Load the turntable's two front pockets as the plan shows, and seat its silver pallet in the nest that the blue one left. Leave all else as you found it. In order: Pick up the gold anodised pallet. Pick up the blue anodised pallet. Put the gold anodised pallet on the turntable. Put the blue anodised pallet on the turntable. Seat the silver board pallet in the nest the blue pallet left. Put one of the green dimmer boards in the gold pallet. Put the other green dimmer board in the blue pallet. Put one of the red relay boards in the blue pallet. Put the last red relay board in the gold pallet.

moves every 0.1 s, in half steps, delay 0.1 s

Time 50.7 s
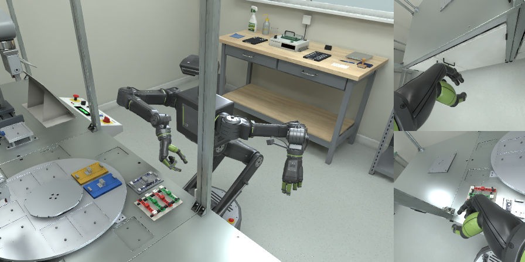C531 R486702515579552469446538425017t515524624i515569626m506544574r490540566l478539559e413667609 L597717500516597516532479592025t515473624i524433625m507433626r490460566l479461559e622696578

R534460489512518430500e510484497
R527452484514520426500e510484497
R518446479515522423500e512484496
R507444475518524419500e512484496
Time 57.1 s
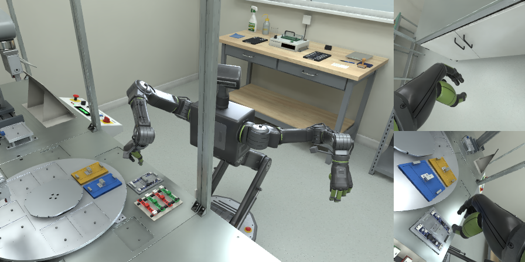C531 R437708527513597520417500556017t515524624i515569626m506544574r490540566l478539559e435647580 L645717492513597519512479597025t515473624i524433625m507433626r490460566l479461559e650696573

B504531526
B503519516
hold
hold
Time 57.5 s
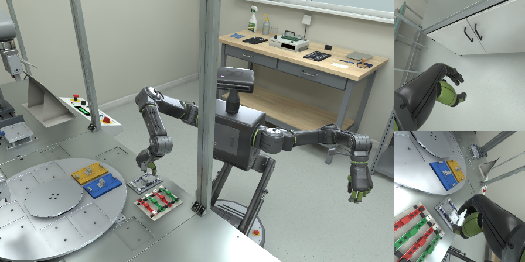C531 R451708512511597521413499550017t515524624i515569626m506544574r490540566l478539559e446647562 L660717491511597520505479598025t515473624i524433625m507433626r490460566l479461559e662696573

hold
hold
hold
hold
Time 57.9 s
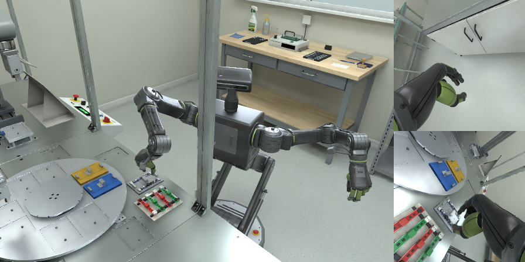C531 R450708513512597521413500550017t515524624i515569626m506544574r490540566l478539559e446647562 L659717491511597520505479598025t515473624i524433625m507433626r490460566l479461559e661696573

hold
hold
hold
hold
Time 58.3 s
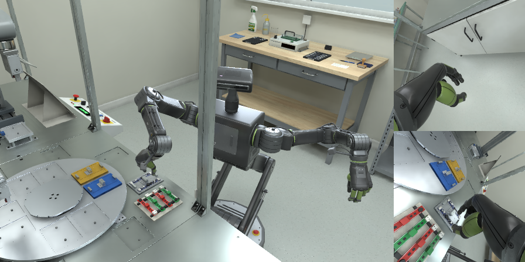C531 R450708513512597521413500550017t515524624i515569626m506544574r490540566l478539559e447647562 L660717491511597520505479598025t515473624i524433625m507433626r490460566l479461559e662696573

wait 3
R505502498500502500500
R515506495500506500500
R527510489500512500500
R541514485499518502500
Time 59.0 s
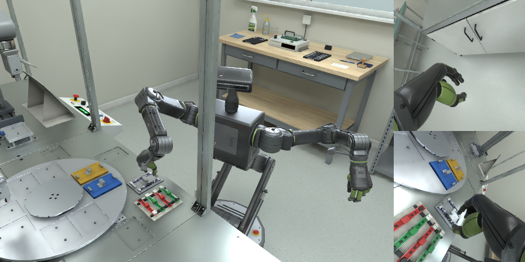C531 R452709512512597520414500552017t515524624i515569626m506544574r490540566l478539559e447647560 L660717491511597520505479598025t515473624i524433625m507433626r490460566l479461559e662696573

R553518483499522502500
R560522481500524500500
R554522481502522501500
R544526484502520501500
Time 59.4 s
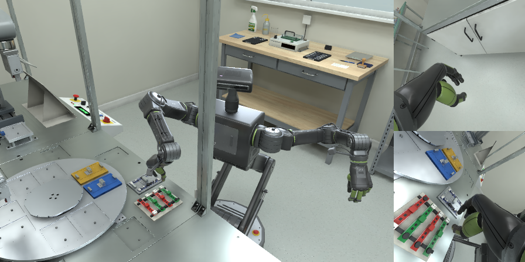C531 R463713508514597518423499564017t515524624i515569626m506544574r490540566l478539559e453650553 L660717491511597520505479598025t515473624i524433625m507433626r490460566l479461559e662696573

R527532490500512500500
R515538495498506499500
R504532499
R500522500500502500500
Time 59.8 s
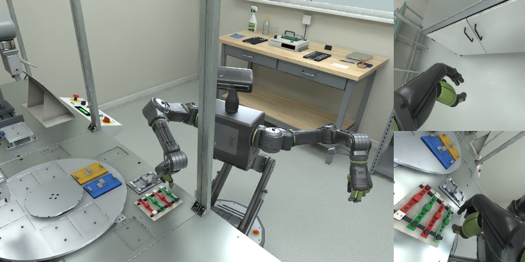C531 R470720506515597516430499572017t515524624i515569626m506544574r490540566l478539559e457655548 L660717491511597520505479598025t515473624i524433625m507433626r490460566l479461559e662696573

R496510499
hold
hold
hold
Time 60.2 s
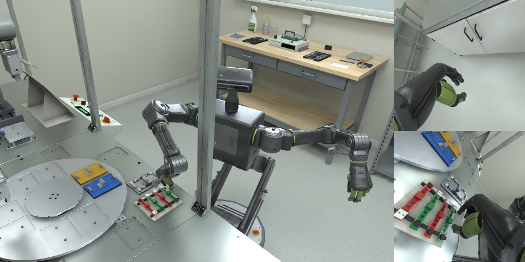C531 R470723505515598516431499572017t515524624i515569626m506544574r490540566l478539559e457656547 L660717491511597520505479598025t515473624i524433625m507433626r490460566l479461559e662696573

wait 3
R499508502
R501516503e503500499
R501524503498500499500
R499528502
R497526501
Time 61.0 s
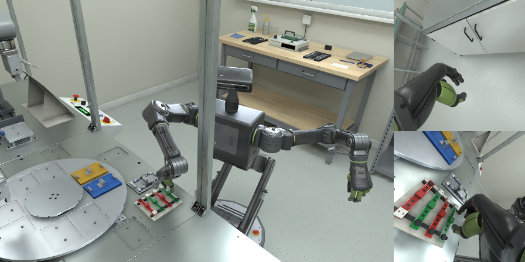C531 R471726506515598516431499572017t515524624i515569626m506544574r490540566l478539559e457657547 L660717491511597520505479598025t515473624i524433625m507433626r490460566l479461559e662695573

R498520499
R498514499
R498508499
hold
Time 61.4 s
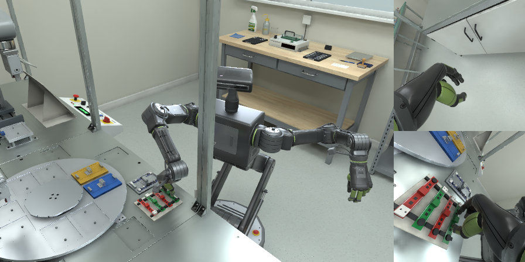C531 R471730506515598515431499572017t515524624i515569626m506544574r490540566l478539559e456659546 L660717491511597520505479598025t515473624i524433625m507433626r490460566l479461559e662695573

hold
R497502501t500505500i500494500
hold
Rt500505500i500493500
Rt500504500i501493499
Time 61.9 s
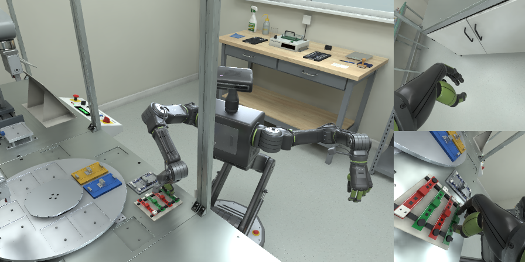C531 R471731506515598515431499572012t515528624i515566626m506544574r490540566l478539559e456659546 L660717491511597520505479598025t515473624i524433625m507433626r490460566l479461559e662695573

Rt500499500i501493500
Ri501493500
Ri500494500
Ri501492499
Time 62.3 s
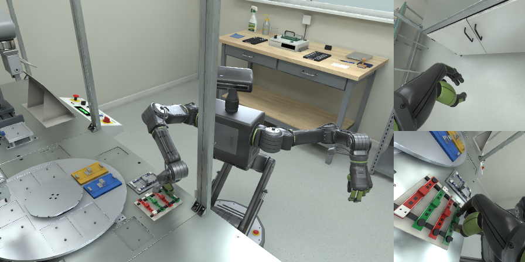C531 R471730506515598515431499572008t515528624i516559626m506544574r490540566l478539559e456659546 L660717491511597520505479598025t515473624i524433625m507433626r490460566l479461559e662695573

Rt501502500i501495499
Rt501511498i502491497m500500498r500500499l500500499
Rt502519495i503486494m500500497r500500497l501500497
R498502499t502523492i503482491m500500497
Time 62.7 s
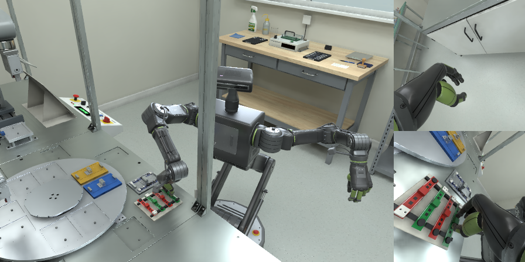C531 R471730506515598515431499572006t515528625i517554626m506544573r490540565l478539559e456659546 L660717491511597520505479598025t515473624i524433625m507433626r490460566l479461559e662695573

R498498499t502522493m500500497r500500497l501501497
R498490499t501522493i501480492m500500497r500500497l501501498
R496476499i497480491m500500497l500500498
R496460501t502518495i498482493m500500497r500500497l500500498
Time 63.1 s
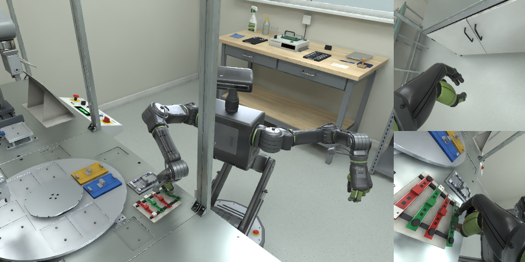C531 R471729506515598515431499572004t514530624i519555626m506544569r490540561l479540555e456659546 L660717491511597520505479598025t515473624i524433625m507433626r490460566l479461559e662695573

R490454503500496500500t505512497i501488495m500500497l500500498
R482456508500490500500t505510498i499490496m500500497r500501497l500501498
R468468512500484500500m500500497l500501498
R453484517498480499500m500500497r500501498e479478529
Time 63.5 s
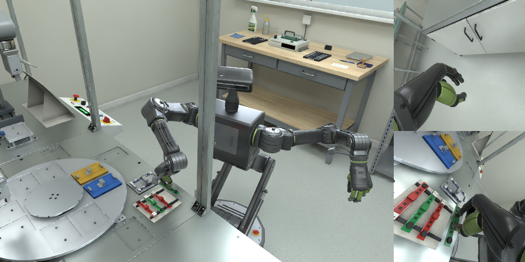C531 R468720507514598516427499569006t515529625i517555626m506544566r490541558l479540553e455654549 L660717491511597520505479598025t515473624i524433625m507433626r490460566l479461559e662695573

R441496521498474499500i501491497m500501498l500501499
R432496524498470499500
R424496528497466501500t501512497i502490497m500501499r499501499
R419498530497464501500t501514496i502487495
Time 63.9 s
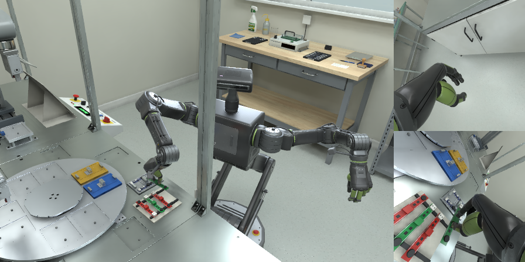C531 R455718512511598518415500553006t516529625i516555626m506545563r490541557l478542551e448651557 L660717491511597520505479598025t515473624i524433625m507433626r490460566l479461559e662696573

R419498530497464501500t501515495i503484494r500501499e457488561
R417496530497464501500t501517495i503483493r500501499e457488565
R417496530496462501500t501519494i503481492e456494569
R419498530496464501500t502521493i503479491e457500574
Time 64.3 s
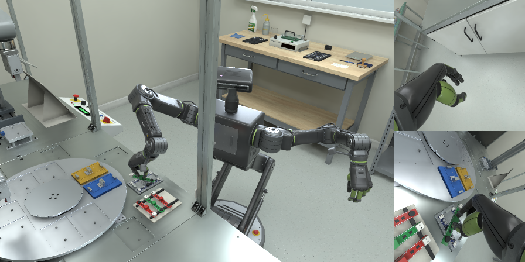C531 R438718519505598519404500528006t516530624i517555626m506545563r490543556l478542551e438648570 L660717491511597520505479598025t515473624i524433625m507433626r490460566l479461559e662696573

R418498532497464501500e460504577
R417496530497462501500t504521493e462508578
R417496530497462501500t505521493e457524584
R419498530497464501500e454544586
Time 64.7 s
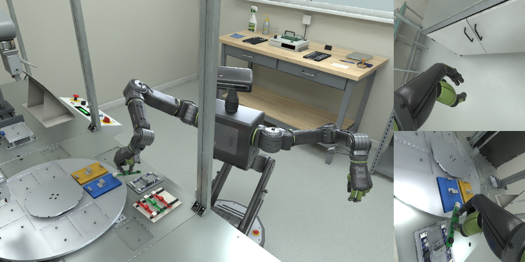C531 R420717525500598518400500500005t514530624i519555626m506545563r490543556l478542551e429649587 L660717491511597520505479598025t515473624i524433625m507433626r490460566l479461559e662695573

R417498530497464501500e454560588
R417496530496464501500e464554587
R416498532496462499500e473556586
R417496530497462501500t506521493i501479490e482552581
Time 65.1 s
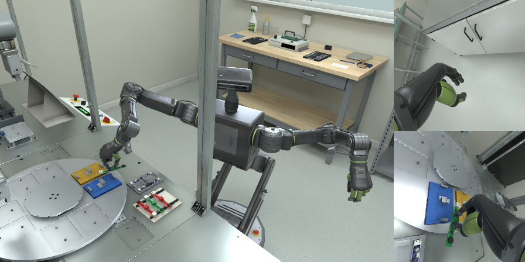C531 R403716532495599515404500473005t515530624i519555626m506545563r490543556l478542551e420660605 L660717491511597520505479598025t515473624i524433625m507433626r490460566l479461559e662696573

R419498530497464501500e491544573
R419496530497464501500e497538569
R422498529497464501500i504480492e499534555
R430496524497468501500
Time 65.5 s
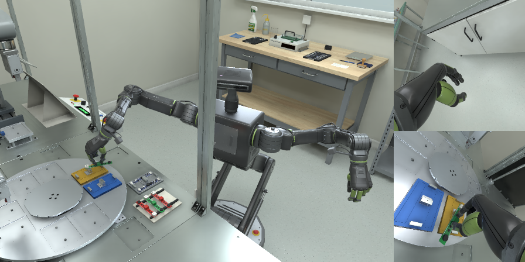C531 R385716539491599513415499448005t518530625i516555626m506545563r490543556l478542551e417670621 L660717491511597520505479598025t515473624i524433625m507433626r490460566l479461559e662696573

R439498521497472501500
R450500516497478501500t500521493
R464510512497484501500
R478526507497490501500
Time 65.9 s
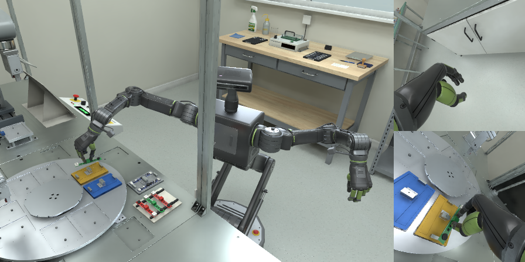C531 R373716543488599510426498433005t518530624i516555626m506545563r490543556l478542551e418675628 L659717491511597520505479598025t515473624i524433625m507433626r490460566l479461559e662696573

R489534502500496500500
R496528501t500514496i503485494
R499516497500500500500t499509497i502490496l500500499
hold
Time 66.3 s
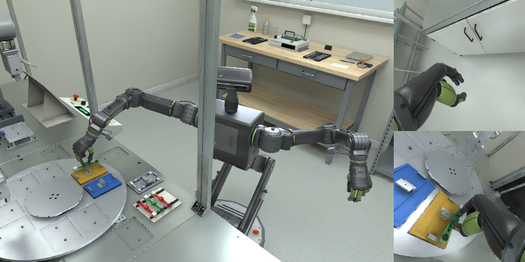C531 R371722544488599509428498431005t518530624i516555626m506545563r490543556l478542551e418677630 L659717491511597520505479598025t515473624i524433625m507433626r490460566l479461559e662696573

hold
R499500497t500510498
hold
hold
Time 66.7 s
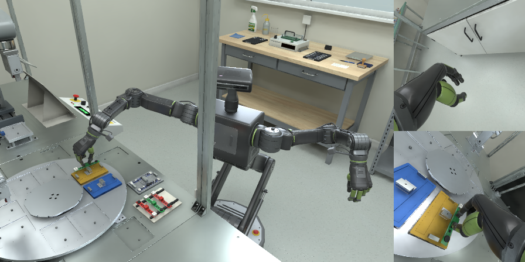C531 R371722544488599509428497431006t516529624i516555626m506545563r490543556l478542550e418678630 L659717491511597520505479598025t515473624i524433625m507433626r490460566l479461559e662696573

R500500500
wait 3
R499500497
hold
R499500496
hold
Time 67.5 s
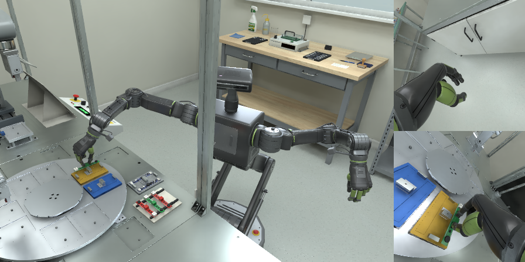C531 R371722544488599509428497431006t516529625i516555626m506545563r490543556l478542550e418678630 L659717491511597520505479598025t515473624i524433625m507433626r490460566l479461559e662696573

hold
hold
R499506497500498500500
R497510497502496501500
R494512498502496501500
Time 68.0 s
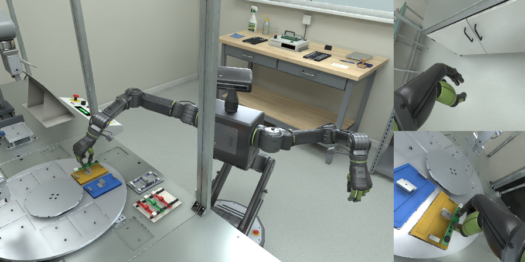C531 R371723544488599509428497430006t516529625i516555626m506545563r490543556l478542550e417678629 L659717491511597520505479598025t515473624i524433625m507433626r490460566l479461559e662696573

R497510497500496500500
R497510497500496500500
R497510497502496501500
R497508497
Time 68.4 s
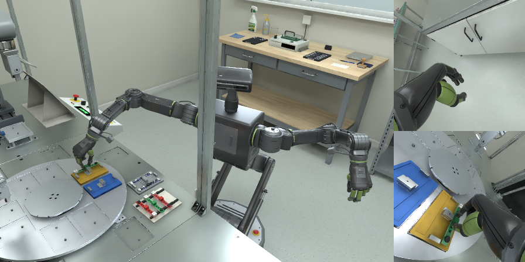C531 R371725543487599509431498428006t516529625i516555626m506545563r490543556l478542550e417678629 L659717491511597520505479598025t515473624i524433625m507433626r490460566l479461559e662696573

R499506497t500511497
R498506499
hold
R498504499
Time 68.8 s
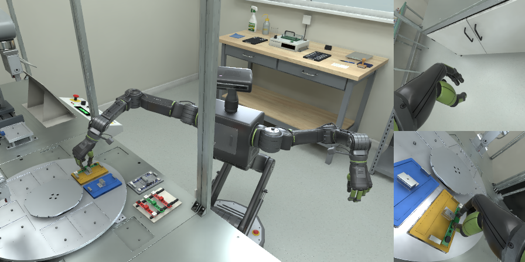C531 R370727543487599510431498427006t515529624i516555626m506545563r490543556l478542550e417679629 L659717491511597520505479598025t515473624i524433625m507433626r490460566l479461559e662696573

hold
R498502499501500503500
R498502499505500504500
R501504498510500508500
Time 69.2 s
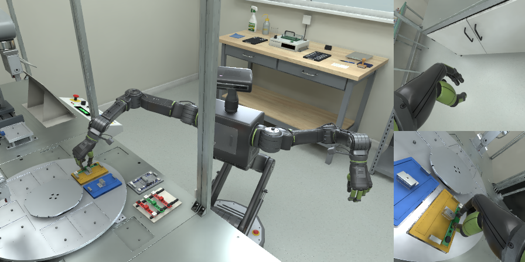C531 R370727543486599510431497427006t515529624i516555626m506545563r490543556l478542550e417679629 L660717491511597520505479598025t515473624i524433625m507433626r490460566l479461559e662696573

R501504496513500511500
R501504496510500508500t501512497i502489497
Rt501514496i502487495
Rt501516495i502485494
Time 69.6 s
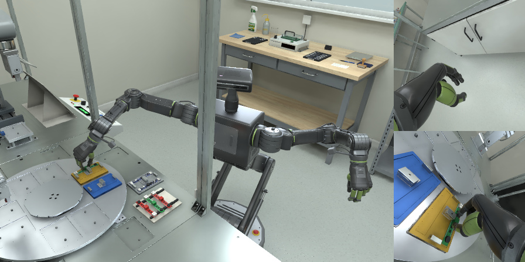C531 R370727543480597516431498427006t515529624i517555626m506545563r490543556l478542550e417678627 L660717491511597520505479598025t515473624i524433625m507433626r490460566l479461559e662696573

R500504500500500500500t501518494i502483493
Rt502520494i504482493
Rt502522493i504480492
Ri502480491
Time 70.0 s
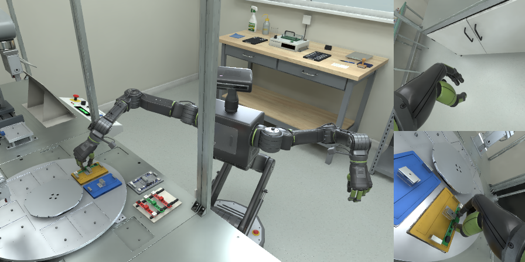C531 R370727543479596516431498427006t516529624i518555626m506545563r490543556l478542550e417678627 L660717491511597520505479598025t515473624i524433625m507433626r490460566l479461559e662696572

R501504498t498523492
R498496499t501519494i503483493
R498492499t502521493i503481492
R498490499t501515496i502487495
